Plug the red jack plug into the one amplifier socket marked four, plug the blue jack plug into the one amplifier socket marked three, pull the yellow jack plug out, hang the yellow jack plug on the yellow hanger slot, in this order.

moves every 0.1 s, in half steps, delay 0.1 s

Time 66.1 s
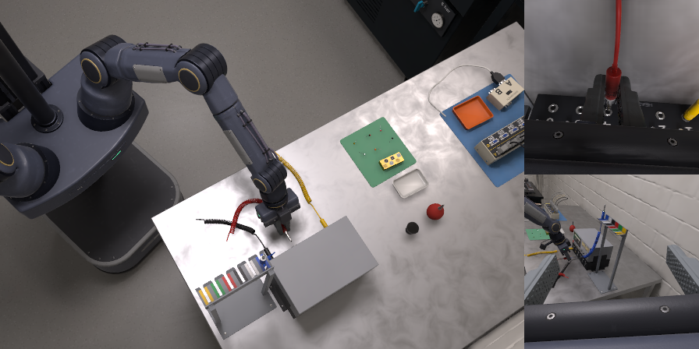C570 R369738302600507498500470405110e306723381 L532854338523590462586500552012e477753406

hold
hold
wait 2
L500498500
L499498499
hold
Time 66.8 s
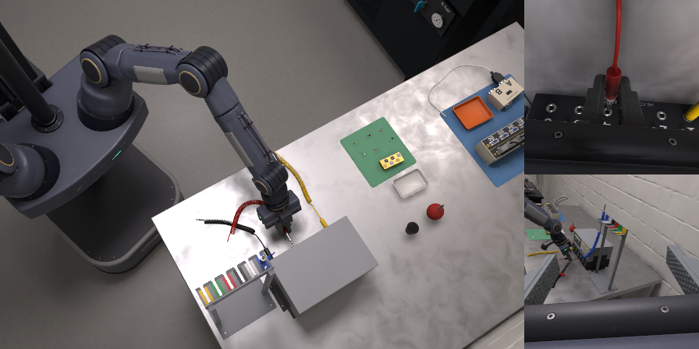C570 R369738302600507498500470405110e306723381 L533854337522590462586500552012e477753406

hold
hold
L501500499
L503502495
L505506490
L508506485
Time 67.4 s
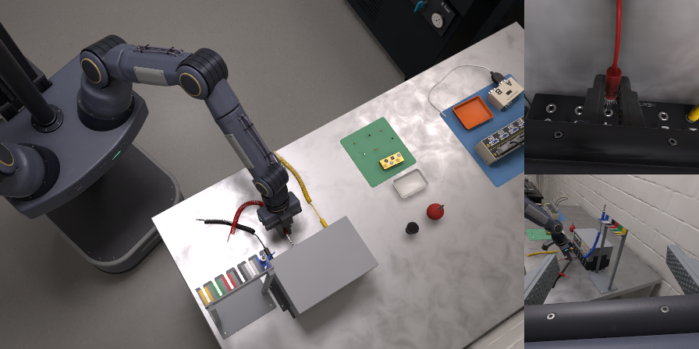C570 R369738302600507498500470405110e306723380 L533855336522590462586500552012e478754404

L508504485503500500500
L508500485
L508498485500500500500
L507500486
L508498485
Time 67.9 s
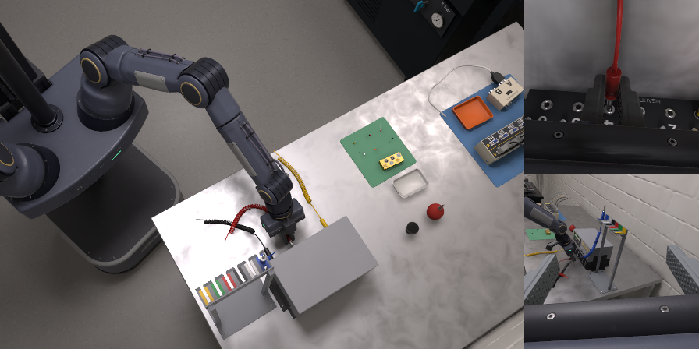C570 R369738302600507498500470405110e306723381 L536856332522590463586500552012e478758401

L510496481
L511498479499500499500
L513498478
L513498475
L514498474
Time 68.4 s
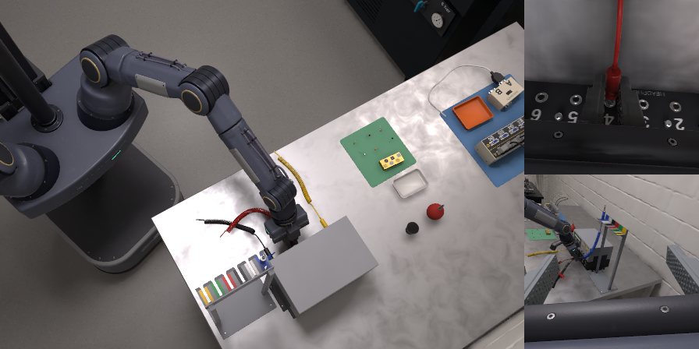C570 R369738302600507498500470405110e306723380 L538855328522591464585500552012e479763398

L514498474
L511496482
L506496489
L503496495
L500496500
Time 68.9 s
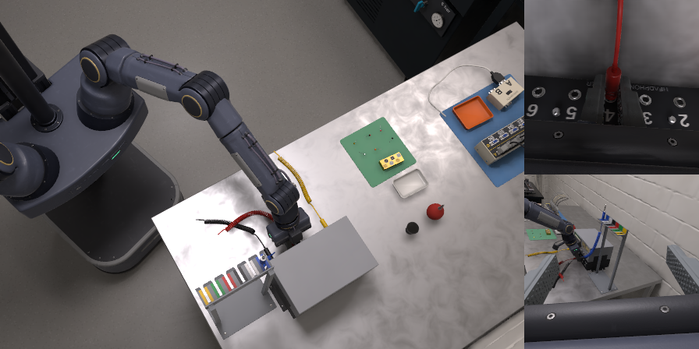C570 R369738302600507498500470405110e306723380 L539856327522591464585500552012e479764397

L496496504
L496496504
hold
hold
L496496504500500500511
hold
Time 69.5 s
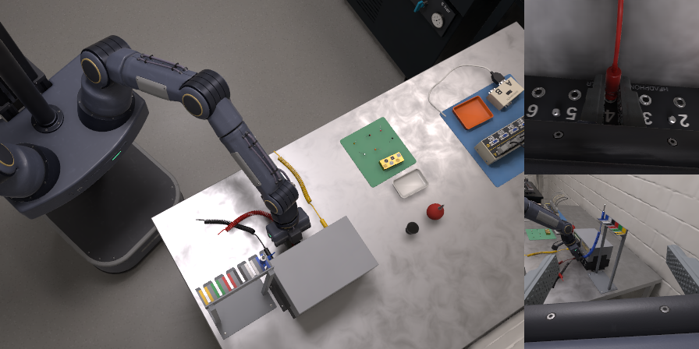C570 R370738302600507498500470405110e306723381 L539856327523590464585500552012e479763397

L496496504
hold
hold
hold
hold
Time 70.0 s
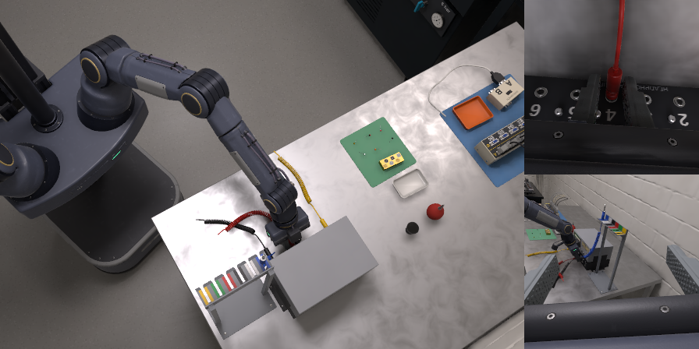C570 R369738302600507498500470405110e306723381 L539855327523590464585500552023e478763397

hold
hold
L495492507
L492482512
L487468522497500500500
L481458527496500498503
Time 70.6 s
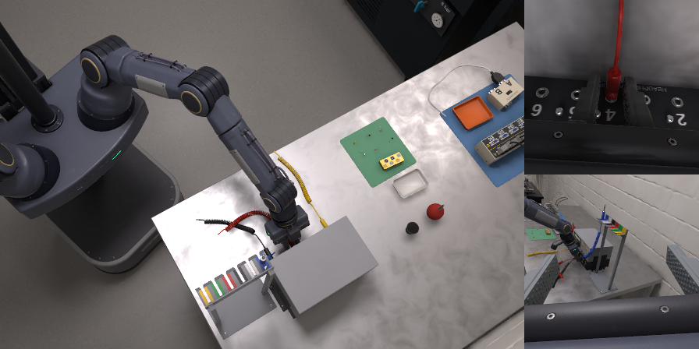C570 R369738302600507498500470405110e306723381 L538853329523590463585500552023e478759400

L479448524489500494500
L479442516482500489500
L478440509474500486500
L480442502470502481500
L480438499466500479500
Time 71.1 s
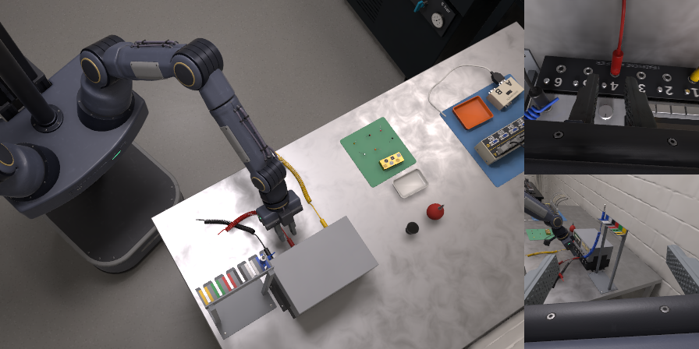C570 R369738302600507498500470405110e306723380 L533840333530582451585500552026e474745412

L480438499466500479500
L479440500466500479500
L477438499466502479500
L478436496466500479500
L476434494466500479500
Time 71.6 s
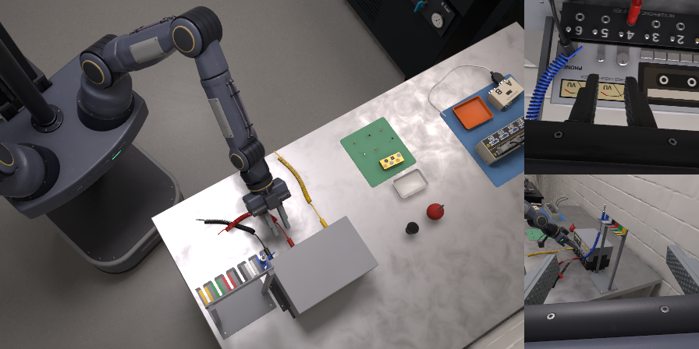C570 R369738302600507498500470405110e306723380 L527824332543556429585500552026e475740428

L475436490466500479500
L475436487466502479500
L473436484466502479500e516516524
L473436481466500479500e515518514
L472436477466500479500
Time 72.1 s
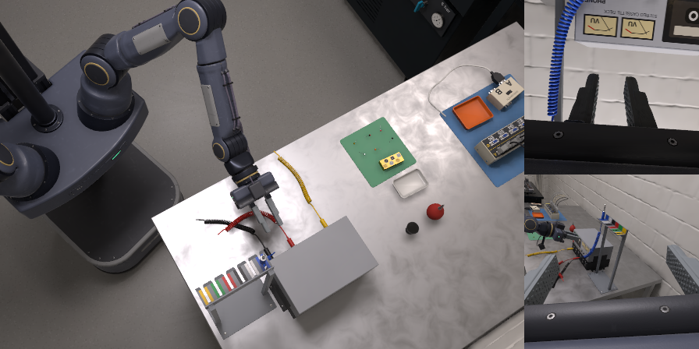C570 R369738302600507498500470405110e306722380 L521807329550524417585500552026e477742435

L470436475466500479500
L471436473466500479500
L469438471466500479500
L468436470465502478500
L469436471466500479500
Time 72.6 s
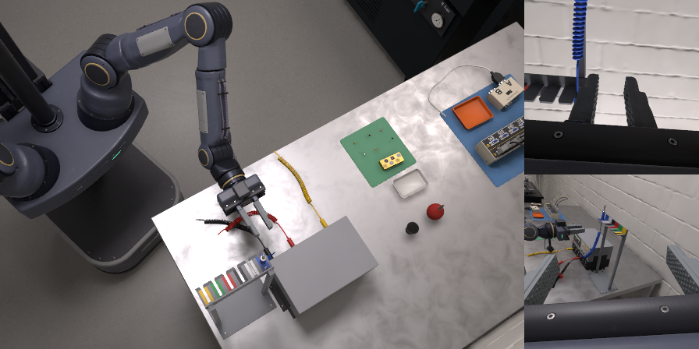C570 R369738302600507498500470405110e306723380 L514791322552489415585500552026e481747430

L468436472466500479500
L471438473467500481500
L480450472474500483500
L493464471482500489500
L503478476
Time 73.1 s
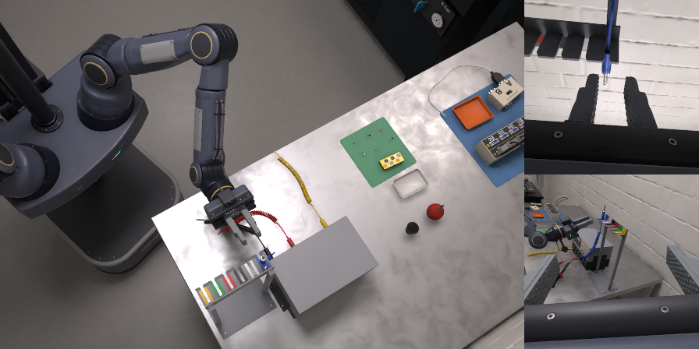C570 R369738302600507498500470405110e306723380 L508777314548459422585500552026e483754421

L508488482
L506494492
hold
hold
hold
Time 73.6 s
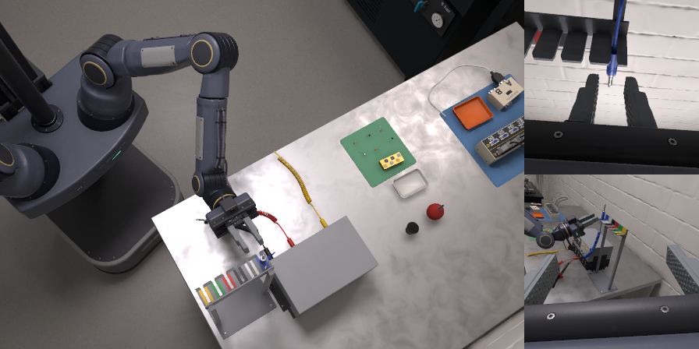C570 R369738302600507498500470405110e306723380 L509774310547457423585500552026e483754419

L505492490
L513486478
L516484473
L517488474
L516488475
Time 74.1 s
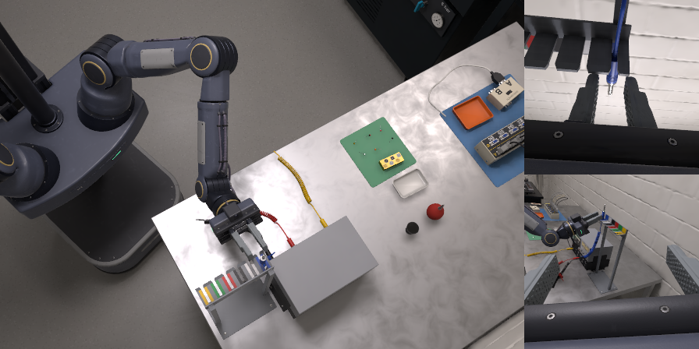C570 R369738302600507498500470405110e306723380 L512772305547456423585500552026e483755416

L514488477
L510490484
L505494490
L502496496
hold
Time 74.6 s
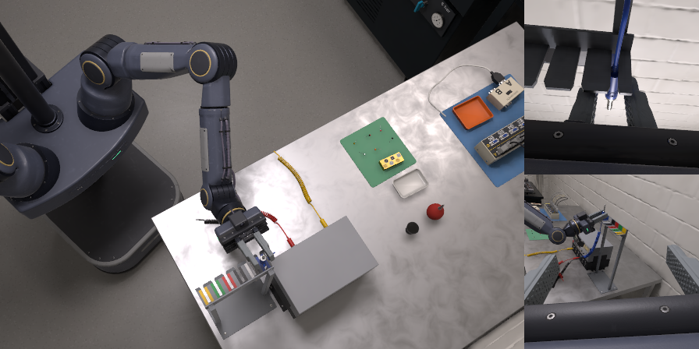C570 R369738302600507498500470405110e306723381 L515770301547457423585500552026e483756413

hold
L498498504499500499474
hold
hold
L499498501
hold
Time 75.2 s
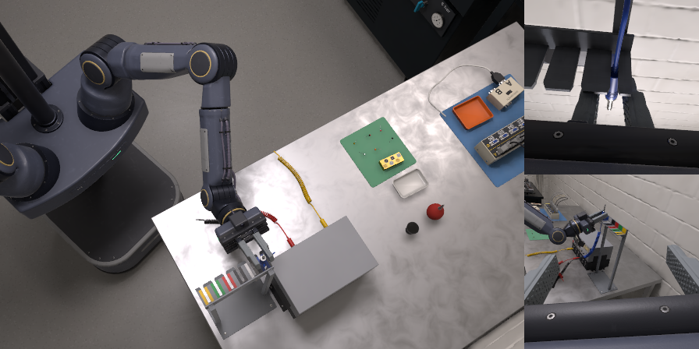C570 R369738302600507498500470405110e306723381 L515770301547456423585500552012e483757413

hold
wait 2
L500494503
L498490504
L494484511
L487484519
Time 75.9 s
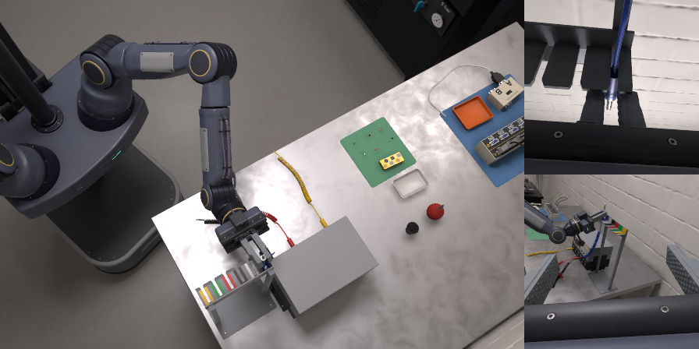C570 R369738302600507498500470405110e306723380 L515769301547456423585500552012e482756414

L479488537
L473496551501500501500
L474506558507500505500e496472549
L481516560512500508500
L494532559521500511500
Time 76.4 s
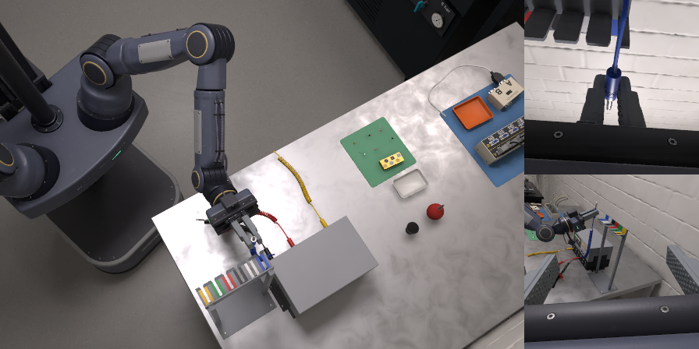C570 R369738302600507498500470405110e306723380 L509769313548461421585500552012e481748424

L500542561527500516500
L506548561531500520500
L507552563534500521500
L509554561534500521500
L509554561534500521500
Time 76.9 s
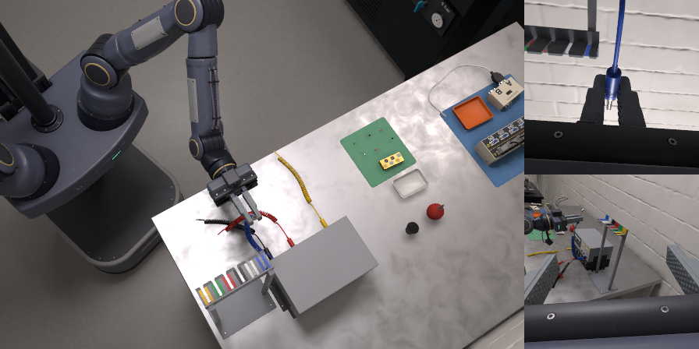C570 R369738302600507498500470405110e306723380 L510782329552492415585500552012e473737439

L509556559534500521500
L512558556534500521500
L515560548534500521500
L517562544534500521500
L522566537534500521500
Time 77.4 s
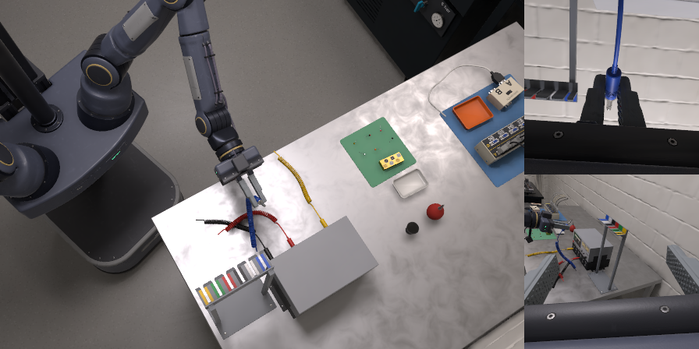C570 R369738302600507498500470405110e306723380 L514798342550528418585500552012e465731447

L523570533534500521500
L527574527534500521500
L527574522534500521500
L532578518534500521500
L533580516534500521500
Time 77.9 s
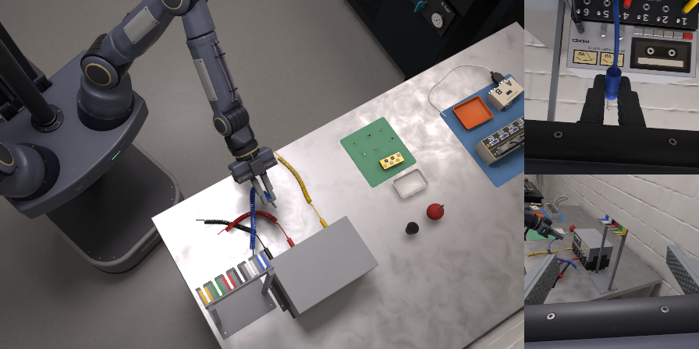C570 R369738302600507498500470405110e306723380 L521818349541560431586500552012e468732441

L535580515533500519500
L533578513533500519500
L532576512533498519500
L531572510532498518500
L531568502526500514500
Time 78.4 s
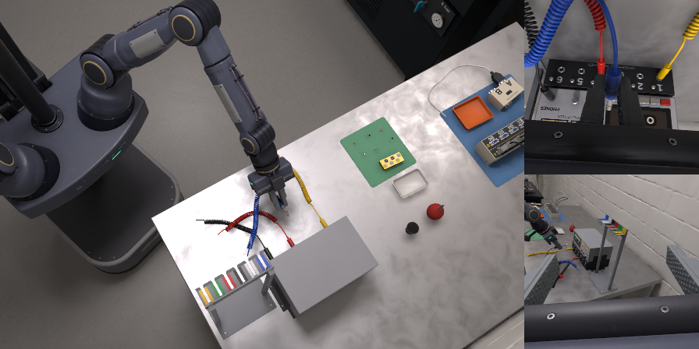C570 R369738302600507498500470405110e306723380 L530838352529583453585500552012e475740426

L530560492521500511500
L531550478515500508500
L529540466
L525534462503500500500
L522528465500500500500
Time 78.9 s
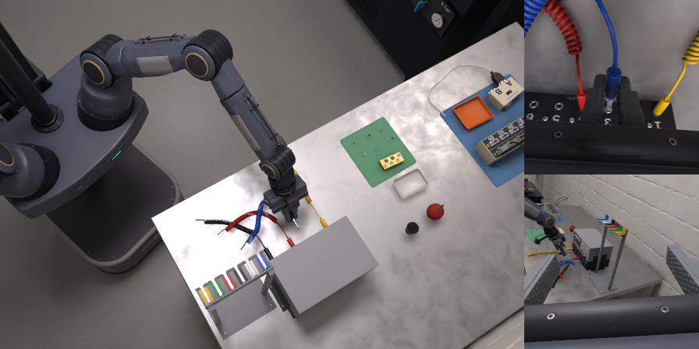C570 R370738302600507498500470405110e306723381 L538852345523590463586500552012e481753414

L517518471
L511510482
L505502490
L500500497
hold
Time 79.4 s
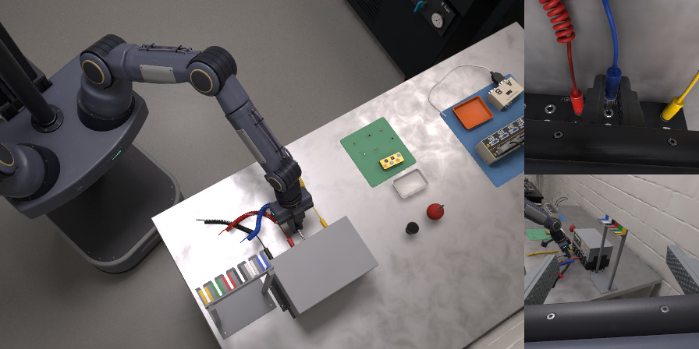C570 R369738302600507498500470405110e306723381 L541855341523590462586500552012e483759410

hold
hold
L501500499
L502500496
L503500492
L506500489
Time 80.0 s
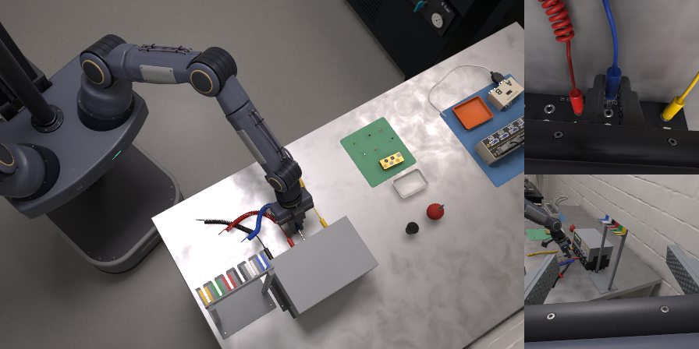C570 R369738302600507498500470405110e306723381 L542855340523590462586500552012e483760409

L508500488
L508500488
L510498484
L511498482
L511498479500500500500
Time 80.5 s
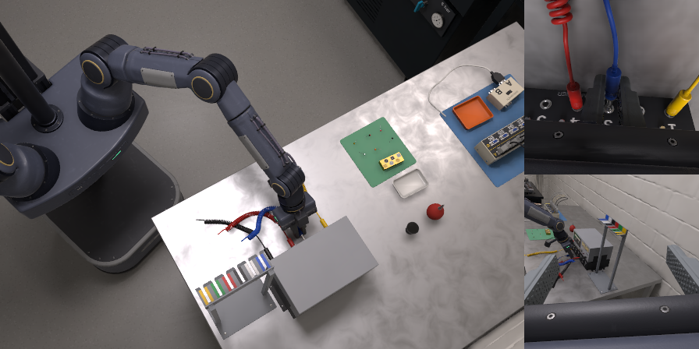C570 R369738302600507498500470405110e306723381 L544855336523590463586500552012e483764406

L511498479
L514498477
L514498477
L516498473
L514498477
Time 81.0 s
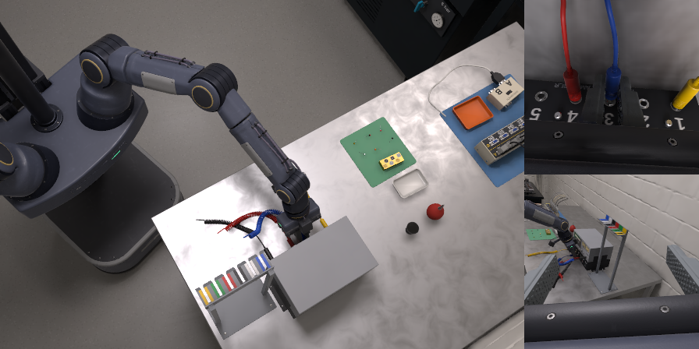C570 R369738302600507498500470405110e306723380 L547855332522591463586501552012e483769402

L508498488
L505498493
L500498500
L497498505
hold
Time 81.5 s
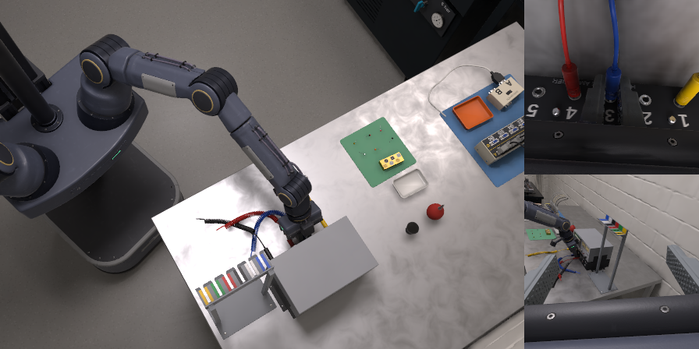C570 R370738302600507498500470405110e306723380 L547856331522590463586500552012e483768402

L496496504
hold
hold
L496496504500500500511
hold
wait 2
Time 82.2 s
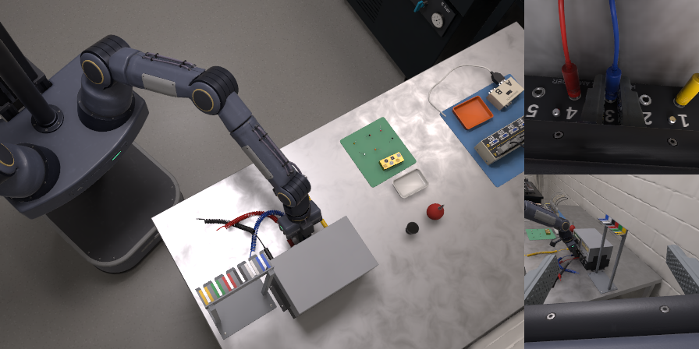C570 R370738302600507498500470405110e306723381 L547856331523590463585500552012e483768402

hold
hold
hold
hold
hold
L495492507
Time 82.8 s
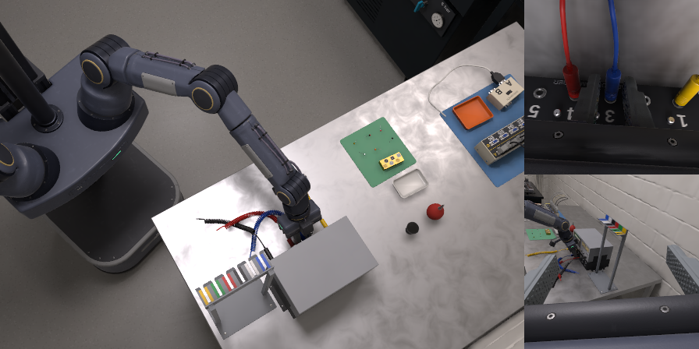C570 R369738302600507498500470405110e306723381 L547855332522590463585500552023e483767403

L492484512
L490470522
L490462531
L506464537
L525476537
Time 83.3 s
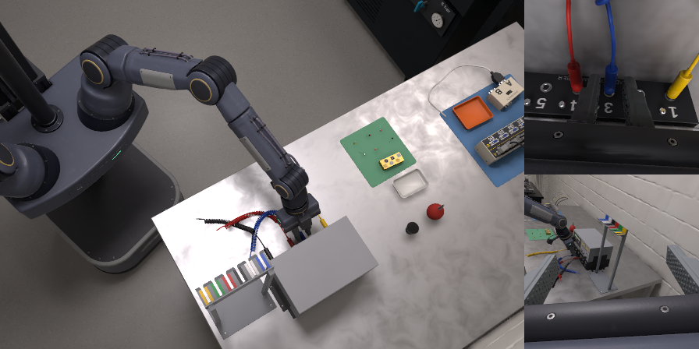C570 R369738302600507498500470405110e306723381 L545849337523590463585500552023e482760408

L546488537
L557496535
L552504526
L543508515499500499500
L531516502
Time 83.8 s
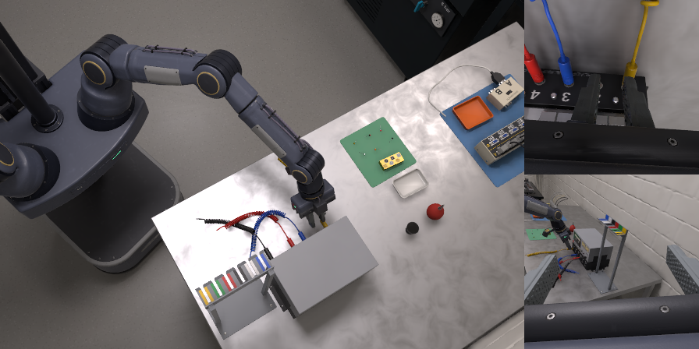C570 R370738302600507498500470405110e306723380 L557848345522590463586500552023e487767411

L522524491
L514526485
L510524484
L507518486
L503512492
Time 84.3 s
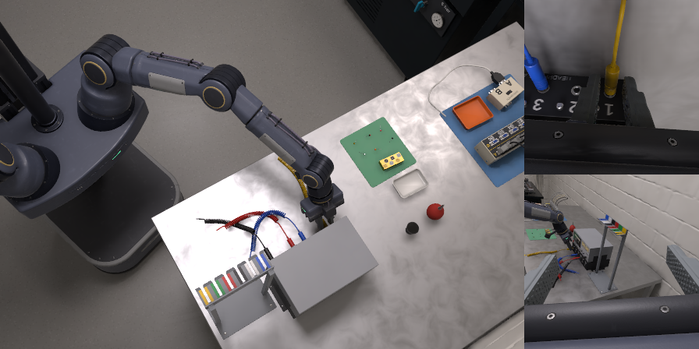C570 R370738302600507498500470405110e306723381 L562854342523590463586500552023e488778407

hold
hold
hold
L499498501500500500477
hold
hold
